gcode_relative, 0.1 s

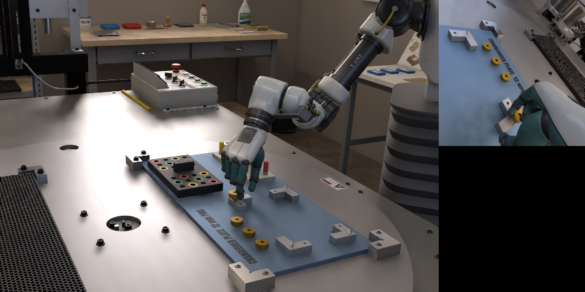R 538 -437 42, 0 0 -100, 97 -26 0, 19, tips 15 22 124, 16 69 126, 6 44 74, -10 40 66, -21 39 59. Base. Camera 1616 -157 533, -90 -29 -33, -32 95 4

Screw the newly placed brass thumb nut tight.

G91 G1 X0.4 Y-5.6 Z-0.1 A0.0 B0.0 C0.0 S20.6
M100 (base) 0.0 0.2 0.0
